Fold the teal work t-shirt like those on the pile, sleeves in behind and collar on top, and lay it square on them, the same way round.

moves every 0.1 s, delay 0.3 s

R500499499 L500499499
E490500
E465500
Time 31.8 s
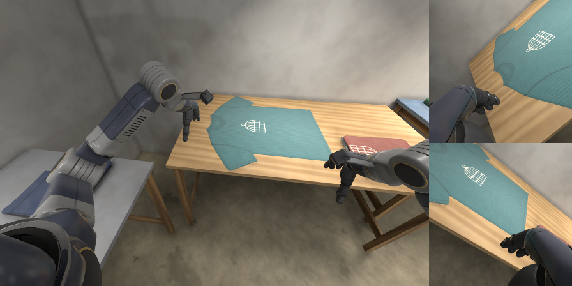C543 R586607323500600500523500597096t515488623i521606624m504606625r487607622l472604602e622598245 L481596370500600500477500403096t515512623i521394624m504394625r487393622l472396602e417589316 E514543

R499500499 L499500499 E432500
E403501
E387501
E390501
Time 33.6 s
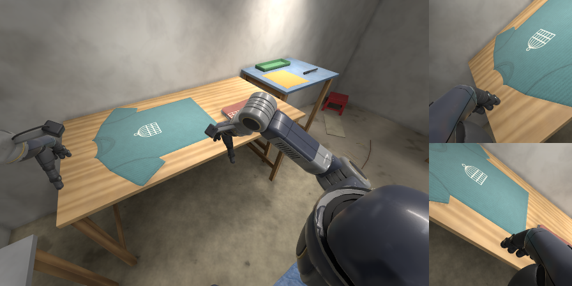C543 R509610355500600500456500590096t515488623i521606624m504606625r487607622l472604602e586601316 L396599324500600500544500410096t515512623i521394624m504394625r487393622l472396602e382593239 E474543

R503531496e505518479 L484534484
R503531496e503518479 L483534485e509522472
R502531497e502518478 L483534485e510520473
R502532497e501516478 L483534484e513520474
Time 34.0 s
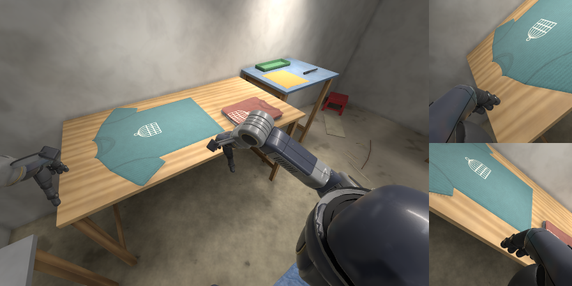C543 R510623354500600500456500590096t515488623i521606624m504606625r487607622l472604602e588610307 L390613318500600500544500410096t515512623i521394624m504394625r487393622l472396602e385604228 E474543

R503532497e501515478 L484534484e515520476
R503531497e500514478 L484533484e515519478
R503528496e500512481 L485531485e515516481
R502524497 L487527487e513513485
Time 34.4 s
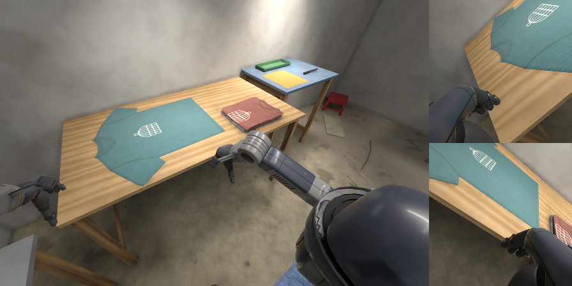C543 R511637353500600500456500590096t515488623i521606624m504606625r487607622l472604602e589617297 L382629311500600500544500410096t515512623i521394624m504394625r487393622l472396602e391613216 E474543

R502518498 L491519491e509508490
R501511498 L494512494
R501505499 L498506497
hold
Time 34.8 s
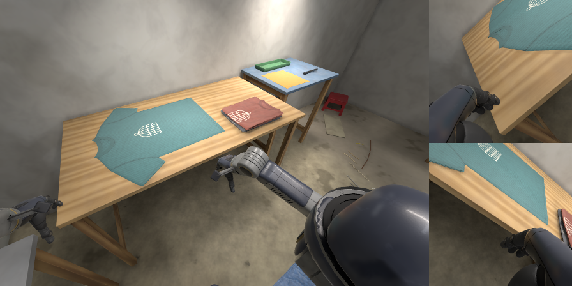C543 R512649352500600500456500590096t515488623i521606624m504606625r487607622l472604602e589621290 L375641306500600500544500410096t515512623i521394624m504394625r487393622l472396602e396619209 E474543

L500499499
hold
hold
hold
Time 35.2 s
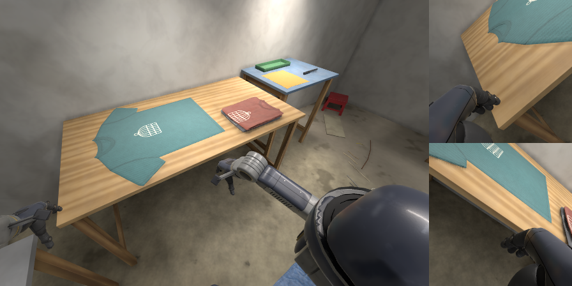C543 R512651352500600500456500590096t515488623i521606624m504606625r487607622l472604602e589622289 L374644305500600500544500410096t515512623i521394624m504394625r487393622l472396602e397620208 E474543

R501499499 L501498499
hold
hold
R501499499
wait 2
R501500499 E508506
E532524
E562546
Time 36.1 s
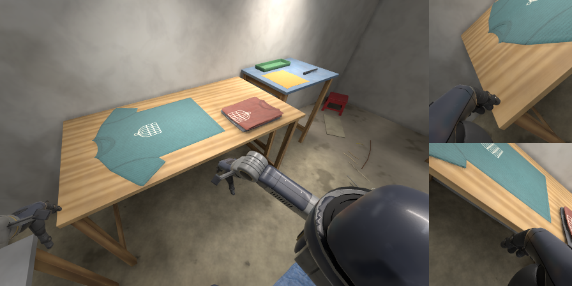C543 R513651352500600500456500590096t515488623i521606624m504606625r487607622l472604602e589622289 L374644304500600500544500410096t515512623i521394624m504394625r487393622l472396602e397620208 E474543

E584562
E587564
E567549
hold
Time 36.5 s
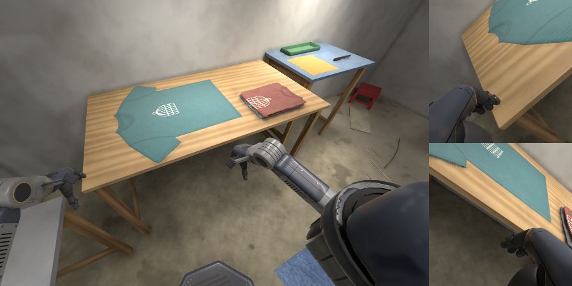C552 R538648348500600500476500597096t515488623i521606624m504606625r487607622l472604602e599619270 L393641331500600500524500403096t515512623i521394624m504394625r487393622l472396602e395617232 E487552

hold
hold
hold
hold
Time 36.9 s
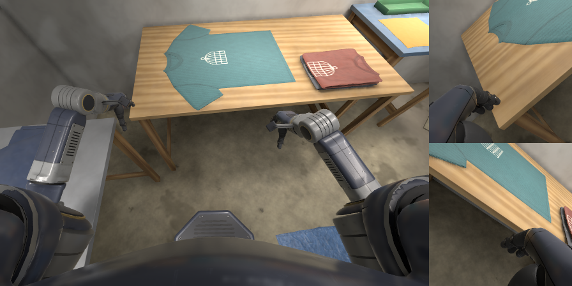C562 R563645339500600500499500600096t515488623i521606624m504606625r487607622l472604602e605616249 L418638355500600500501500400096t515512623i521394624m504394625r487393622l472396602e397614258 E500562

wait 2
B502499500
B506498501
B513495502
B521492503
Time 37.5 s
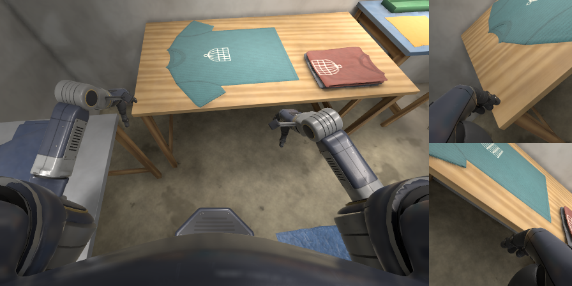C562 R564645339500600500499500600096t515488623i521606624m504606625r487607622l472604602e605616249 L418638355500600500501500400096t515512623i521394624m504394625r487393622l472396602e398614259 E500562

R501501502500500500500 B528489503
B534487504
B539485505
B544483506
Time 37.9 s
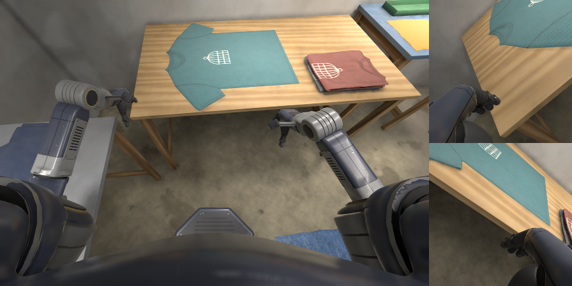C562 R564645339500600500499500600096t515488623i521606624m504606625r487607622l472604602e606616250 L419638356500600500501500400096t515512623i521394624m504394625r487393622l472396602e398614260 E500562

B548482506
B552481506
B556479507
B559478508
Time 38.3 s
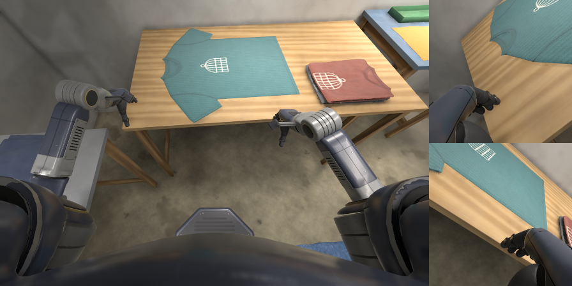C562 R564645339500600500499500600096t515488623i521606624m504606625r487607622l472604602e605616250 L418638356500600500501500400096t515512623i521394624m504394625r487393622l472396602e398614259 E500562

B560477508
B560477507
B560477507
B559478507
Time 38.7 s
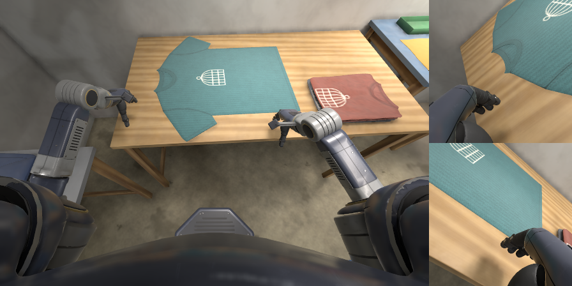C562 R564645339500600500499500600096t515488623i521606624m504606625r487607622l472604602e605616249 L418638355500600500501500400096t515512623i521394624m504394625r487393622l472396602e397614259 E500562

B558478508
B555479507
B552481507
R500499498 B548482506
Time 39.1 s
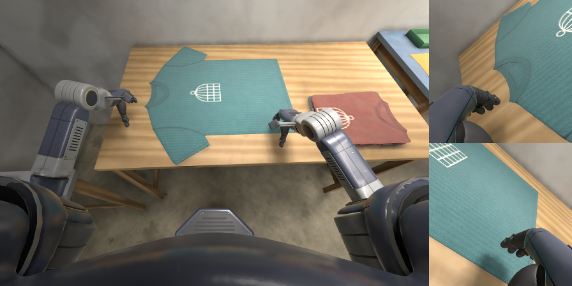C562 R564645339500600500499500600096t515488623i521606624m504606625r487607622l472604602e605616249 L418638355500600500501500400096t515512623i521394624m504394625r487393622l472396602e397614259 E500562

B543483505
B538485505
B532488504
B526491503
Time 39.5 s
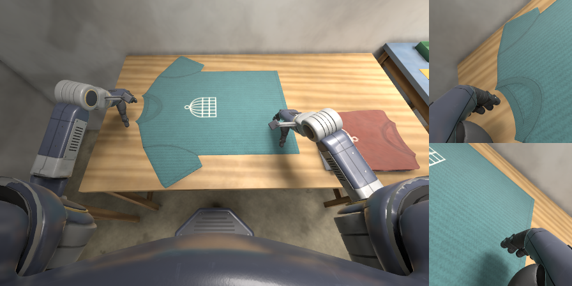C562 R564645338500600500499500600096t515488623i521606624m504606625r487607622l472604602e605616248 L418638355500600500501500400096t515512623i521394624m504394625r487393622l472396602e397614258 E500562

B519493502
B512495502
B505498501
hold
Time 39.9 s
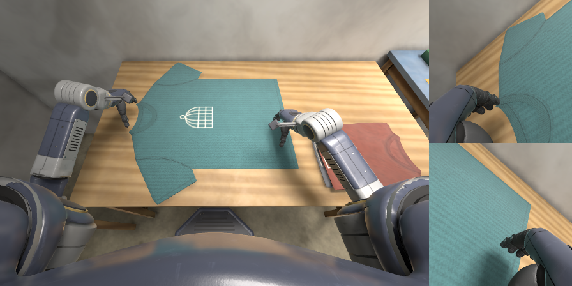C562 R564645338500600500499500600096t515488623i521606624m504606625r487607622l472604602e605616248 L418638354500600500501500400096t515512623i521394624m504394625r487393622l472396602e397614258 E500562

hold
hold
hold
hold
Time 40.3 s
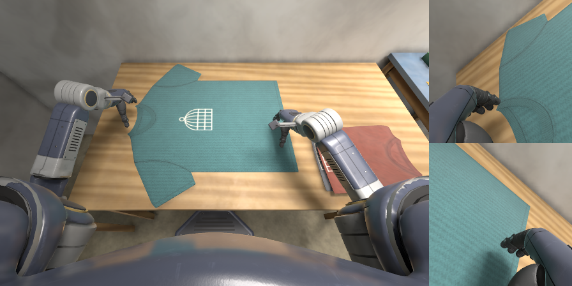C562 R564645339500600500499500600096t515488623i521606624m504606625r487607622l472604602e605616249 L418638355500600500501500400096t515512623i521394624m504394625r487393622l472396602e398614259 E500562

hold
hold
R501499502t500502501i500498501m500498500r500498500l500498501 L500499500t500498501i500502501m500502500r500503500l500502501
R502499507t500510501i500490501m500489500r500489500l500492504 L501500503t500490501i500510501m500511500r500511500l500508504
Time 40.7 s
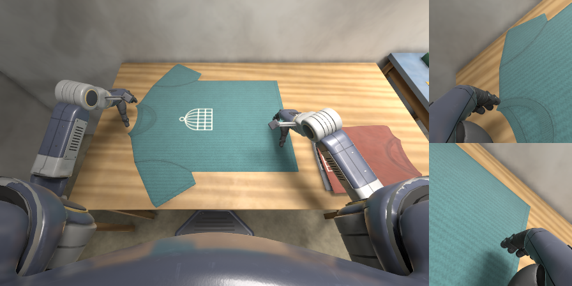C562 R564645339500600500499500600096t515488623i521606624m504606625r487607622l472604602e605616249 L418638355500600500501500400096t515512623i521394624m504394625r487393622l472396602e397614259 E500562

R503500513t500511501i500489501m500488500r500488500l500492504 L501500507t500489501i500511501m500512500r500512500l500508504
R504500519t500513500i500488500m500488500r500489500 L501500510t500487500i500512500m500512500r500512500
R506500525t500511500i500490500m500489500r500489500l501494503 L502500513t500489500i500510500m500511500r500511500l501506503
R508500530t500509501i500496500m500497500r500494500l501493503 L502500515t500491501i500504500m500503500r500506500l501507503
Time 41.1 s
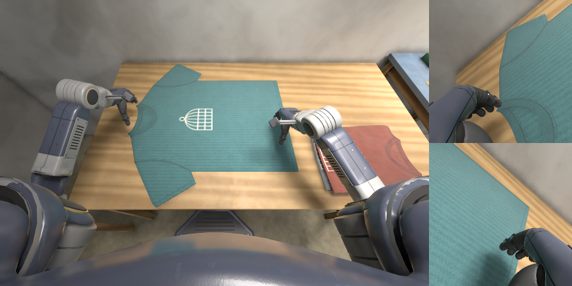C562 R565645342500600500499500600084t515497624i521596626m504597625r488597622l472598606e606615252 L418638357500600500501500400085t515503624i521404626m504403625r488403622l472402606e397613261 E500562

R508500532t500504500i500498500m500498500r500498500l500493502e504489528 L502501518t500496500i500502500m500502500l500507502
R508499533t500508500i500497500m500498500r500498500l500496501e503487528 L503502519t500492500i500503500m500502500r500501500l500504501
R508499534t501518498i500491500m500494499e500488528 L503502520t501482498i500509500m500506499
R508500534t500502500i500498500m500498500e498489528 L503503521t500498500i500502500m500502500
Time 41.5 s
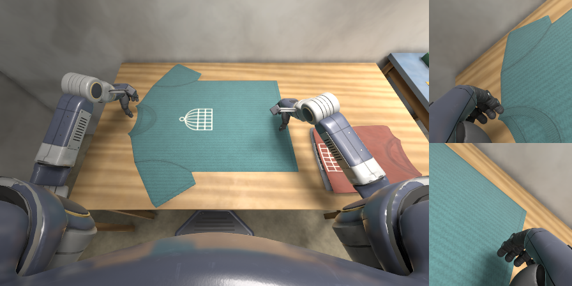C562 R567646355500600499499501600065t515508625i521588626m504589625r488588622l473589609e607612263 L419638364500600499501499400065t515492625i521412626m504411625r488412622l473411609e397611267 E500562

R508501534t500492500i500502500e497489527 L503504522t499508500i500498500r500501500
R507500534e496488527 L502505523501500500500
R507500534e494487527 L502506525t500506500
R507501534e492487527 L503507526
